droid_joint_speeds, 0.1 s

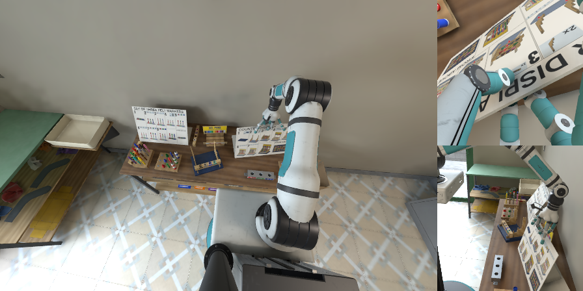R joints 5 57 75 -4 60 -15, 652 -69 293, -20 -4 -98, 96 20 -21, 0, tips 0 -7 146, 89 -29 145, 5 6 146, -6 6 147, -99 -32 141. Torso joints 934. Base. Camera 12 194 1084, 51 5 -86, 10 -99 0

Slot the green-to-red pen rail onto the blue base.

[0.01, 0.17, -0.11, 0.00, -0.06, 0.00, 0.93, 0.000, 0.000, 0.000, 0.000, 0.000, 0.000, 0.000, 0.000, 0.000, 0.000, 0.000, 0.000, 0.000, 0.000, 0.000, 0.000, 0.000, 0.000, 0.00]
